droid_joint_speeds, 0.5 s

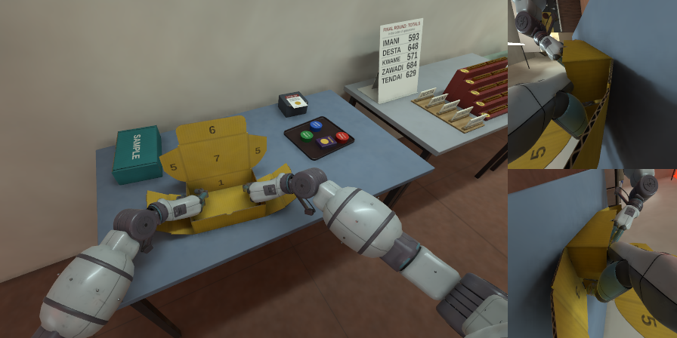R joints 29 36 -35 98 65 -40 -93, 689 -123 34, 74 8 -67, -11 99 -1, 0, tips 20 49 152, 26 65 153, 6 66 153. L joints 21 29 -27 100 54 -34 -95, 690 120 34, 84 -1 -54, 1 100 0, 27, tips 21 -34 153, 30 -81 154, 6 -82 154. Torso joints 549. Base. Head -10 47. Camera 130 -14 749, 67 -12 -73, -17 -98 0

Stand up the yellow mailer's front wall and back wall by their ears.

[-0.11, 0.01, 0.01, 0.01, 0.05, 0.28, -0.25, 1.00, 0.000, 0.000, 0.000, 0.000, 0.000, 0.000, 0.000, 0.000, 0.000, 0.00, 0.00, 0.00, 0.00, 0.00, 0.00, 0.00, 0.77, 0.000, 0.000, 0.000, 0.000, 0.000, 0.000, 0.000, 0.000, 0.000, 0.000, 0.000, 0.000, 0.000, 0.00, 0.00]
